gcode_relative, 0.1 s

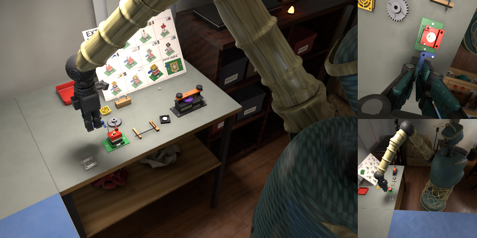R 764 -246 122, 0 1 -100, -74 67 0, 7. Base. Camera 293 447 895, 17 -71 -68, -97 -26 2

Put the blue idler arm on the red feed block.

G91 G1 X0.0 Y0.0 Z0.0 A0.0 B0.0 C0.0 S0.5
